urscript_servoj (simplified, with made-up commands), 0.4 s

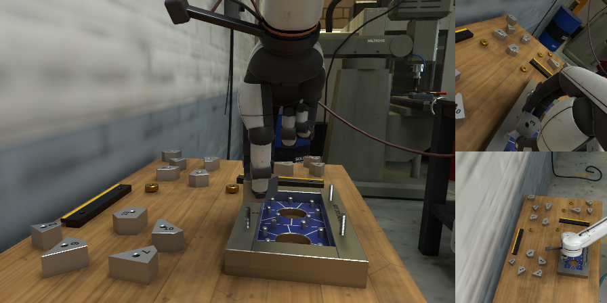R joints -31 16 97 -66 103 92, 554 136 109, 2 -1 -100, 9 -100 2, 41, tips 22 34 177, 34 95 178, 9 97 178, -14 60 80, -31 59 72. Torso joints 455. Base. Camera 520 618 243, 16 -97 -20, -99 -16 1
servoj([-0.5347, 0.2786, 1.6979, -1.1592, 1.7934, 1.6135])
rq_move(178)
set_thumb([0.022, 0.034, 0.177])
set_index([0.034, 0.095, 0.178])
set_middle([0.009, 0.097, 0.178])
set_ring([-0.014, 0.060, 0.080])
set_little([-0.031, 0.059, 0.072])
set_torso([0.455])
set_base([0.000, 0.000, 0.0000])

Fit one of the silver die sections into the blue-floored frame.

servoj([-0.5891, 0.2607, 1.7179, -1.1452, 1.8209, 1.6192])
rq_move(205)
set_thumb([0.023, 0.058, 0.170])
set_index([0.032, 0.084, 0.175])
set_middle([0.009, 0.085, 0.174])
set_base([0.000, 0.000, 0.0001])
